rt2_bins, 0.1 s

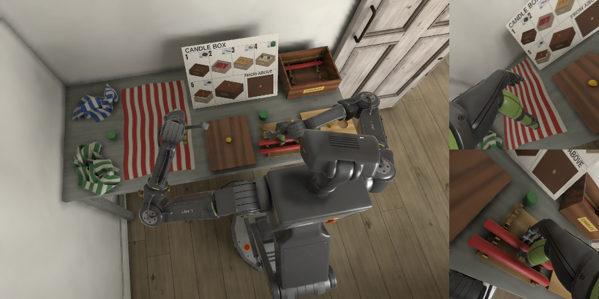R 328 -19 848, -25 0 -97, 97 1 -25, 16, tips 15 32 124, 21 63 125, 3 62 125, -13 62 122, -28 60 110. L 371 393 1042, 0 0 -100, -100 0 0, 96, tips 15 12 123, 21 -106 124, 4 -106 125, -13 -107 122, -28 -104 102. Base. Camera -136 302 2052, 36 -5 -93, -18 -98 -2

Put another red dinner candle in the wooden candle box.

0 128 128 128 128 128 128 253 128 128 128 128 128 128 128 128 128 128 128 128 128 128 128 128 128 128 128 128 128 0 128 128 128 128 128 128 128 128 128 128 128 128 128 128 128 128 128 128
